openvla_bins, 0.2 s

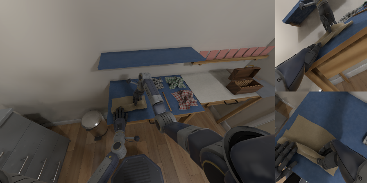R -19 99 728, -12 99 7, -24 -10 97, 6, tips 15 35 124, 21 57 125, 4 56 125, -13 65 122, -28 53 109. L -113 233 705, -7 20 98, 13 97 -19, 30, tips 56 -104 74, 26 -144 97, 4 -153 102, -18 -145 98, -40 -123 85. Base. Head -9 49. Camera 1443, 0 -66 -75

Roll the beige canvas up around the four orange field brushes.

128 128 128 128 128 128 14 128 128 128 128 128 128 128 128 128 128 128 128 128 128 128 127 126 130 128 128 128 78 128 128 128 128 128 128 128 128 128 128 128 128 128 128 128 128 128 128 128 128
